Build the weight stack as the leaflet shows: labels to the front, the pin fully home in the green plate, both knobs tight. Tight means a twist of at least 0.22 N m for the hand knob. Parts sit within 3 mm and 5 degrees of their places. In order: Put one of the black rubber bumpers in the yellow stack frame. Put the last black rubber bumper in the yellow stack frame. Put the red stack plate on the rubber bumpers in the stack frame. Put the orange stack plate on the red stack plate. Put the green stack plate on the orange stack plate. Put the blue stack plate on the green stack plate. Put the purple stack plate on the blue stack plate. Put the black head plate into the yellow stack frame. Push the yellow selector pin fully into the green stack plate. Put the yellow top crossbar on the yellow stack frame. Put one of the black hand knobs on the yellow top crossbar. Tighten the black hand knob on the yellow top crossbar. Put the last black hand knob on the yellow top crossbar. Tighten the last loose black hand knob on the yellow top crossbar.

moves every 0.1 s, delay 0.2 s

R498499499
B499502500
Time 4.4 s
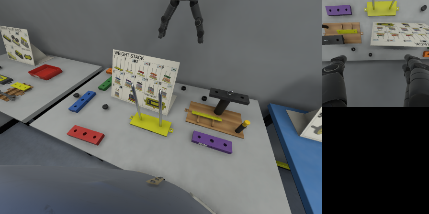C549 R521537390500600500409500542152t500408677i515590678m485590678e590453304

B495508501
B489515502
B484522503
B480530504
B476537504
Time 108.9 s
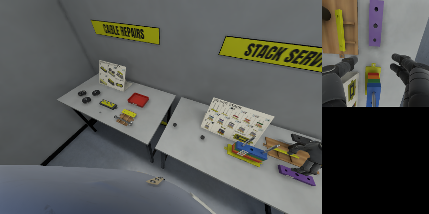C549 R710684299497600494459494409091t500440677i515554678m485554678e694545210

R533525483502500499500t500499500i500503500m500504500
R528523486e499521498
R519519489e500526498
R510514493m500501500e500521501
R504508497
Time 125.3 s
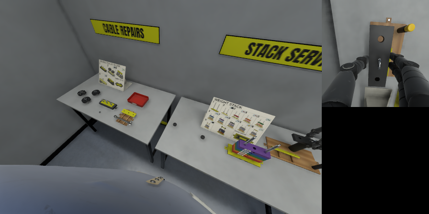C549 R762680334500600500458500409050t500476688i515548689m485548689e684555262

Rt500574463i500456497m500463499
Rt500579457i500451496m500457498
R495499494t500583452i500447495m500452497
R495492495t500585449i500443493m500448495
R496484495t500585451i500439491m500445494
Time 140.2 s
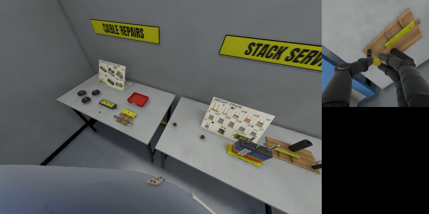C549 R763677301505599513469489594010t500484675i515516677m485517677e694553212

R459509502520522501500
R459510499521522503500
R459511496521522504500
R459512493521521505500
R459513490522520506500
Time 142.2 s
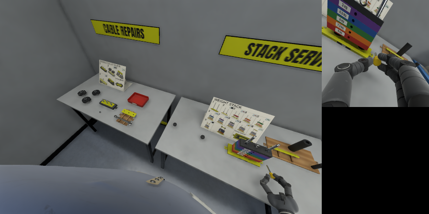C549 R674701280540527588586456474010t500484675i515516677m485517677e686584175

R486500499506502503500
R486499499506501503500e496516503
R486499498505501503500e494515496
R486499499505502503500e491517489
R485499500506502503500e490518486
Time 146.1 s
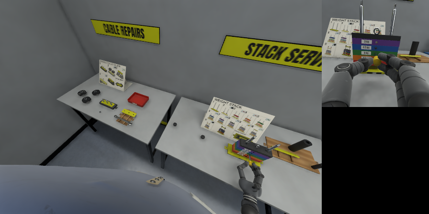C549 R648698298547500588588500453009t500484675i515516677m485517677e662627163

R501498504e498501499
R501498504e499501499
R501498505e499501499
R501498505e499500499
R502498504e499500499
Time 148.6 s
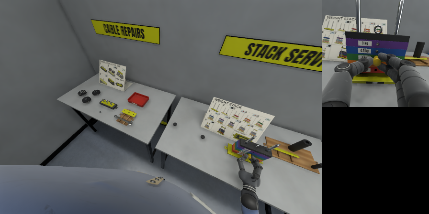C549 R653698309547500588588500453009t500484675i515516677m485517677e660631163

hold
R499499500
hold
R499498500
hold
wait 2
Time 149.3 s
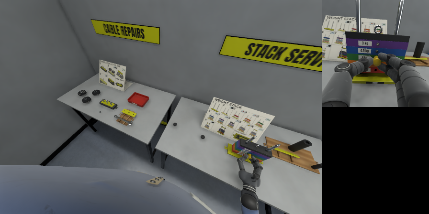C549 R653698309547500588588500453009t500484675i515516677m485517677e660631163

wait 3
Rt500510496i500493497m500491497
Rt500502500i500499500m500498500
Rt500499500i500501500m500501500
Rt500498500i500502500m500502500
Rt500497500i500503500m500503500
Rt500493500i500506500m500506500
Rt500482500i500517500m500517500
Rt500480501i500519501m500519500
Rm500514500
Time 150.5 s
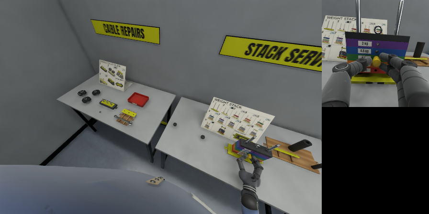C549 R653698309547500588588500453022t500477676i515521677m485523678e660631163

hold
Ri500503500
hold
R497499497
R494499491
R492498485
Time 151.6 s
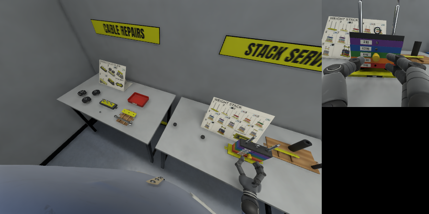C549 R650698301547502588588499453057t500460677i515539678m485539678e659629158

R534502482477496498500
R536501487475494497500
R537500492475492497500
R537500498475490496500
R537498504475488496500
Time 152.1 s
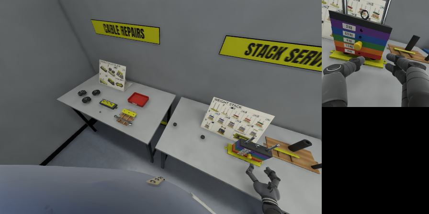C549 R665700292543531585590480462057t500460677i515539678m485539678e673599155

R535497508476487496500
R534496511477486496500
R533496514478485496500
R534495517479485496500
R533495520480485496500
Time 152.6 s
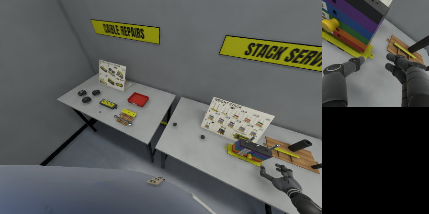C549 R685702295530562573592461496057t500460677i515539678m485540678e682570157

R532494522480484497500
R532494523480483497500
R531494523481484497500
R529495522483485498500e506534540
R528495522484486499500
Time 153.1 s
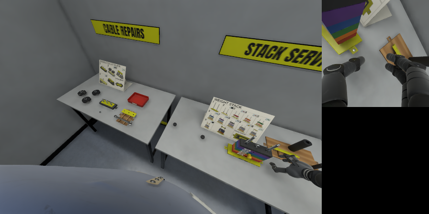C549 R704701306517583553583458538057t500460677i515539678m485540678e684574165

R528495522484486499500
R527496521484486499500
R526496520485486500500
R527497520485486501500
R527498519485487501500
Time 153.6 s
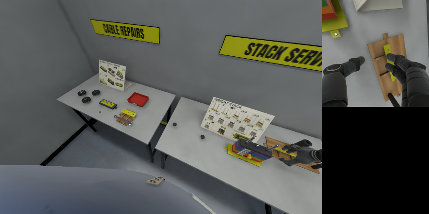C549 R721699316508595530566472569057t500460677i515539678m485540678e687589188

R526500518486488501500
R525503516487488501500
R518505512490491500500
R510507508494495499500e495498544
R504505503497498499500e497497527
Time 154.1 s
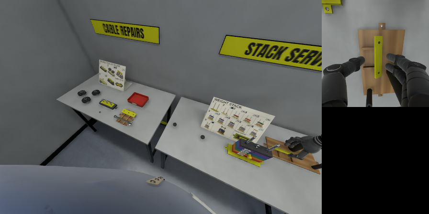C549 R737700324500600506547494588057t500460677i515539678m485540678e686595224

hold
hold
hold
hold
R497503498505500497500t500505500i500495500m500495500
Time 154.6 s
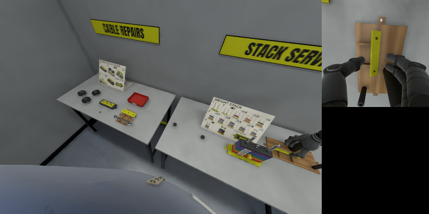C549 R740702326500600501543500590057t500460677i515539678m485540678e685594234

R495508495509500495500
R496511493509500495500t500506500i500495500m500495500
R497513496507500497500t500504500i500495500m500495500
R497514498t500503499i500498500m500498500
R498512500t500508498i500494499m500494499
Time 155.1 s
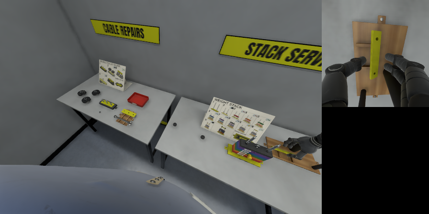C549 R739706325506599510543489590048t500464677i515535678m485535678e686596222

R499506501501500499500t500503500i500499500m500499500
Rt500499500
Rt500496501
R498498498t500496501
Rt500503501i500496500m500496500
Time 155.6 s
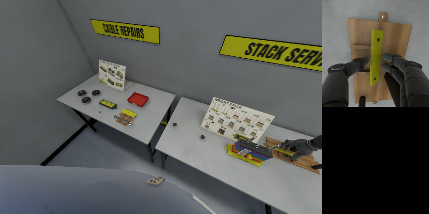C549 R739711325507599513542485589038t500470676i515531678m485531678e686598219

Ri500495500
Rt500505500m500496500
Rt500506500i500495500m500496500
R499499500501500500500t500506500i500495500m500496500
Rt500505500i500495500m500496500
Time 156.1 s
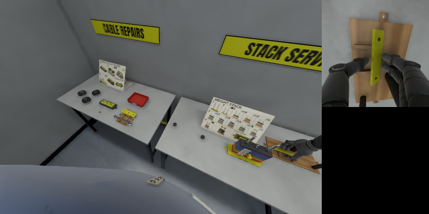C549 R739711324507599513542485589033t500472677i515527678m485528678e686598219

Rt500505500i500495500m500496500
Rt500501500i500495500m500496500
Ri500495500m500496500
Ri500501500m500496501
R499498500m500496501
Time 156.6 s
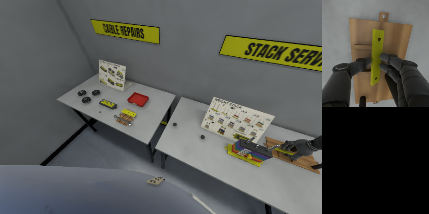C549 R739711325507599514542485589021t500478677i515520678m485521678e686598219

Rt500502500i500499500m500500499
R498497500t500507498i500494499m500497498
hold
R499497500m500496499
R499496500t500507497i500495498m500495498
Rt500508497i500494498m500494498
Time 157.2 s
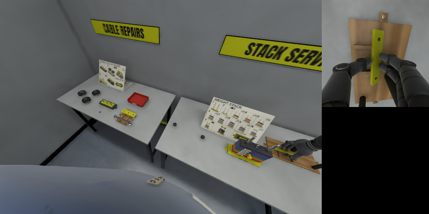C549 R739711325507599514542485589018t500478677i515519678m485520678e686598219

R499496500t500508497i500493497
R499495500t500508497i500492497m500493497
hold
Rt500510497i500491497m500491497
R498497499
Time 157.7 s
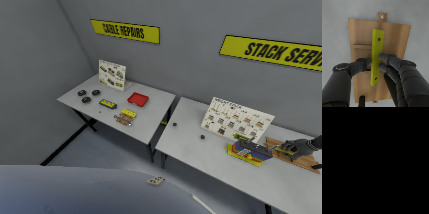C549 R739710325507599514542485589018t500479676i515519678m485520678e686598219

Rt500511496i500490496m500490497
R499496499
R499491499500500501500t500512496i500488496m500488496
R498487499t500512495i500487495m500488495
R498486500
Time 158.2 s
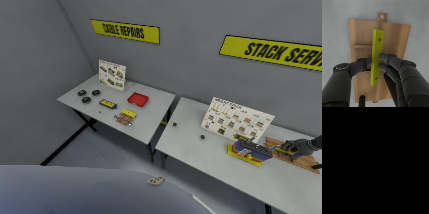C549 R739710325506599514542485589017t500480676i515519679m485520678e686598219

R499486500t500513495i500486494m500487495
R499489500t500513495i500485494m500486494
hold
Rt500515494i500484493m500484493
hold
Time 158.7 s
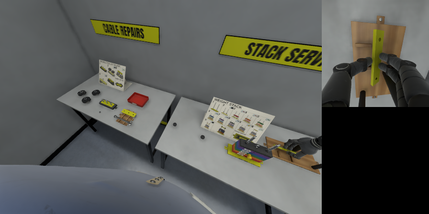C549 R739705325506599514543485589016t500481676i515519679m485520678e686596218

R498497499t500516494i500482493m500483493
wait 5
R499496499
hold
Ri500481492m500482492
hold
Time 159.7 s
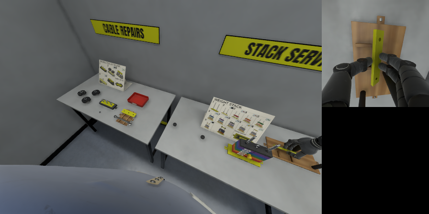C549 R739705325506599514543485589015t500481675i515519679m485520678e686596218

hold
R496498495505501497500
R494500489510501494500
R492500481515500492500e503486441
R490500480518500491500e502476436
R489501481518500492500e499477443
R489504484516499493500t500513495
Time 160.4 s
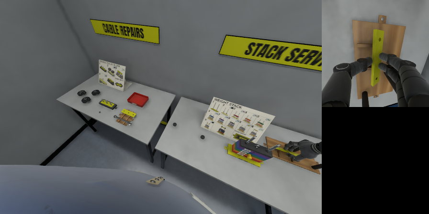C549 R737706321513596526542471586015t500481675i515519679m485520678e687592201

R493505489512499495500m500489496
R497506494
R498506497t500515494i500489496m500491497
hold
hold
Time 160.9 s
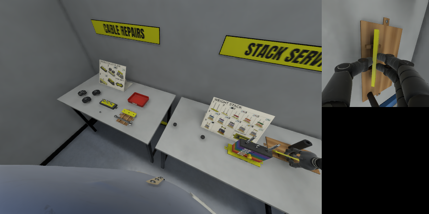C549 R735707316523585547537448577005t500484675i515511675m485511675e687584181

R499498499500500500500
hold
Rt500517493m500490497
hold
hold
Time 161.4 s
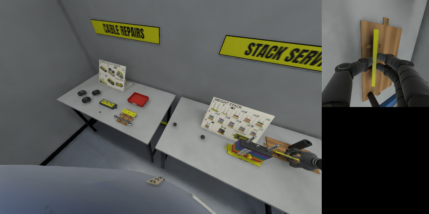C549 R735707316523585548537447576005t500484676i515511675m485512675e687584180

R498497499
hold
hold
hold
R498497499
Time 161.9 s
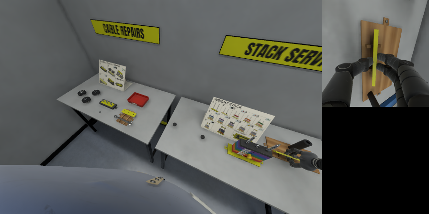C549 R734707315523585548537447577005t500485676i515512676m485512676e687584180

hold
hold
R499497500
R499498500t500512494i500491497m500492497
Rt500504498i500497499m500497499
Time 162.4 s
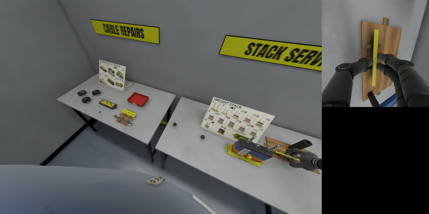C549 R734707315523585548537447577005t500485676i515512676m485512676e687583180

Rt500499500i500501500m500501500
Rt500498500i500502500m500502500
Rt500497500i500503500m500503500
Rt500496500i500504500m500504500
Rt500492500i500508501m500508501
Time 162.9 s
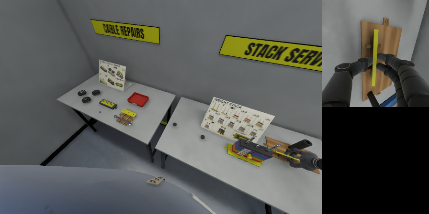C549 R734707315523585548537447577008t500482676i515513676m485513676e687583180

Rt500493500i500508501m500508501
Rt500494500i500506501m500506501
Ri500504501
R499498499m500502501
R498503498t500501500
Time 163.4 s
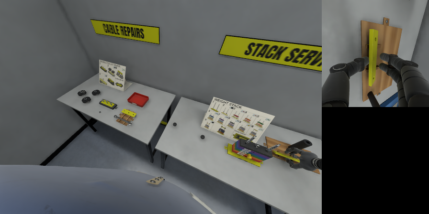C549 R734707315523585548537447577028t500472677i515522677m485522677e687583180

R497507496t500503499
R497506495
R498503495499500500500t500501500
R498502495
R497501496
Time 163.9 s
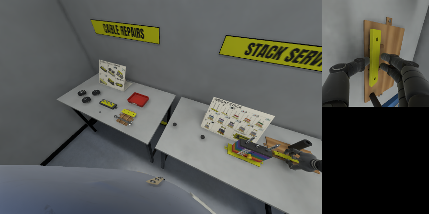C549 R734709314523585548537447577026t500475675i515524678m485524678e687584180

Rt500495502
R498500498t500494503
Rt500493503
Rt500492503
R499499499t500487503i500504500m500504500
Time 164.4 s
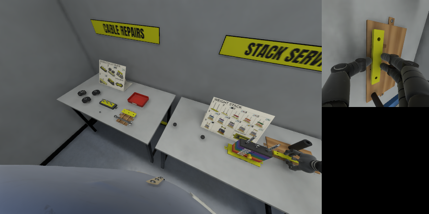C549 R733710313523585547537448577023t500479675i515524678m485524678e687584179

R499493498t500476502i500513500m500512500
R499486498t500470502i500515500m500515500
R500481502496500502500t500486500m500511500
R501480504491500504500t500500499
R502485506485500507500t500507499
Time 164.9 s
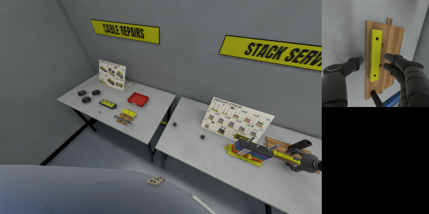C549 R733707312522586546537449578060t500454678i515536678m485536678e686582178

R503491508479500510500
R504495510477500511500
R503496510477500510500
R501496507481501508500
R499496504487501506500e498502557
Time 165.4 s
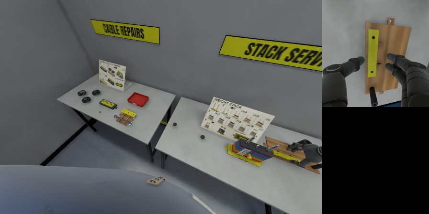C549 R736702315507598517542482589058t500459677i515539678m485539678e689588200

R498497501492500503500e499497538
hold
hold
hold
hold
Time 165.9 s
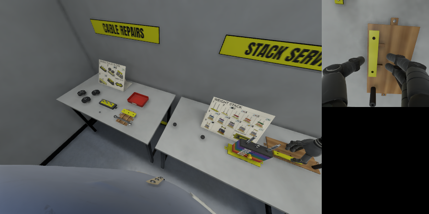C549 R736702316500600500543500590058t500459677i515540678m485539678e688589221

R499498500
hold
hold
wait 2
R497504497t500507500i500493500m500493500
R496510495t500512500i500488500m500488500
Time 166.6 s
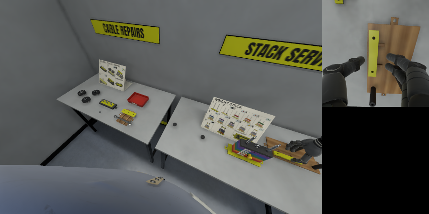C549 R736702316500600500543500590058t500459677i515540678m485539678e688589222

R496514495t500512500i500488500m500488500
R497515496500499500500t500512500i500488500m500487500
R498513498t500512500i500488500m500487500
R498509499t500508500i500492500m500493500
R497504499t500504498i500498499m500497498
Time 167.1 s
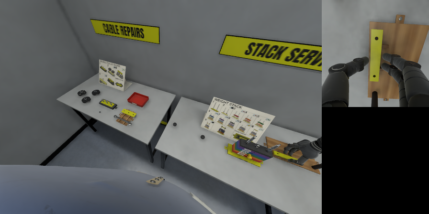C549 R735708315500600500543500590032t500472677i515527678m485526678e687592222

Rt500512494i500492496m500491495
R498500499t500519491i500486494m500485493
hold
Rt500519493i500485495m500484495
hold
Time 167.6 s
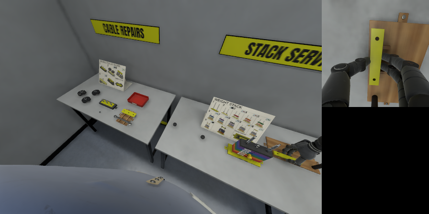C549 R735711315500600500542500591024t500477676i515524678m485524678e687593222

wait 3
R499491499
R498483500
R494477502
R488475504
R481468508e505480502
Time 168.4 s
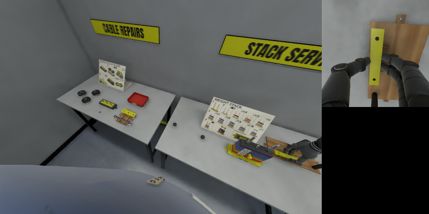C549 R734707315500600500542500591024t500477676i515523678m485523678e687592221

R475461511e507469502
R471457513500500501500e507467505
R469457514e505475507
R469456515
R469457515500500501500
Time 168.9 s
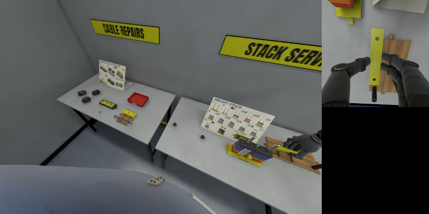C549 R722689320500600500542499591024t500477676i515523678m485523678e691579219

R468458514e502482508
R467459513e503472510
R465460512e503467512
R462461511e502467512
R459463509e501470511
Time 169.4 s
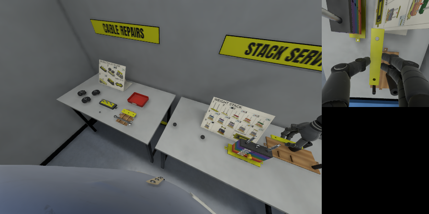C549 R705667328500600501542499591024t500477676i515523678m485523678e692567220

R456466507e501471511
R454469505
R452472503
R453478501499500500500e498469512
R456483498e497461511
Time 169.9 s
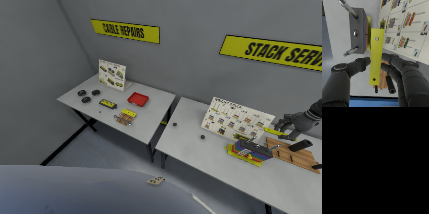C549 R682650331500600501542499591024t500477676i515523678m485523678e693551224

R465490495e497471507
R475497492e498483502
R485501492e499489499
R491502493e500495497
Re500499499
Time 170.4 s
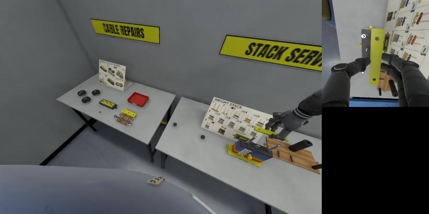C549 R664646328501600500542499591024t500477676i515523678m485523678e693536228

R497498499
hold
hold
hold
hold
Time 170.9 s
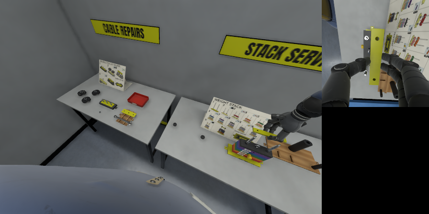C549 R662647327500600500542500591024t500477676i515523678m485523678e692535228

hold
R496498494e500497496
R494498489e500494492
R493497487e500492490
R493497486e500494490
R494499489
R495501493
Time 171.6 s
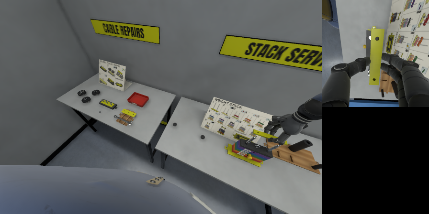C549 R660647324500600500542500591024t500477676i515523678m485523678e692532225

R497501496
hold
hold
hold
hold
